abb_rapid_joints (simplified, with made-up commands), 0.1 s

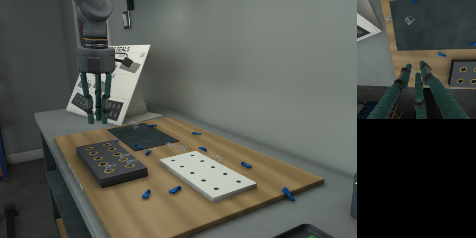R joints 55 -84 28 111 -3 48 150, 436 72 70, -5 10 -99, 64 -76 -11, 27. Torso joints 762. Base. Camera 223 -794 278, 47 85 -25, 87 -49 -4
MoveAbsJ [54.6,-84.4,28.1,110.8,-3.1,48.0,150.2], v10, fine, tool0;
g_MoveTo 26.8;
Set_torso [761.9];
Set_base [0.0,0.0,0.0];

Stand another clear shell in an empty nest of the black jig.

MoveAbsJ [54.8,-83.6,27.4,111.5,-3.2,48.4,126.5], v60, fine, tool0;
g_MoveTo 25.6;
